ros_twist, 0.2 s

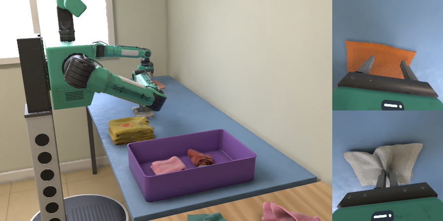R 451 195 27, 0 0 -100, -12 -99 0, 11. L 625 683 64, -1 0 -100, -100 0 1, 78. Base. Camera -58 -1732 740, 31 89 -34, 94 -33 -2

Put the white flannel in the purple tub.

right_twist: {linear: {x: 0.002, y: -0.002, z: 0.097}, angular: {x: -0.01, y: 0.00, z: 0.01}}
right_gripper: {position: 0.006}
left_twist: {linear: {x: 0.000, y: 0.000, z: 0.000}, angular: {x: 0.00, y: 0.00, z: 0.00}}
left_gripper: {position: 0.078}
cmd_vel: {linear: {x: 0.000, y: 0.000}, angular: {z: 0.00}}
